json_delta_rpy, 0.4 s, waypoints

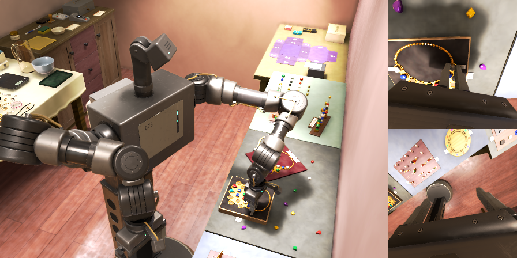R 447 -382 403, 0 0 -100, 0 -100 0, 110. L 418 219 43, 0 0 -100, 9 -100 0, 12. Camera 898 -715 1206, -52 61 -60, 75 66 0

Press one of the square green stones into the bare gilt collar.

{"right": {"position": {"x": -0.6, "y": 0.6, "z": 0.5}}, "left": {"position": {"x": 0.3, "y": -0.3, "z": 0.9}, "rotation": {"roll": 0.0, "pitch": -0.1, "yaw": 0.0}, "grip": 0.25}}
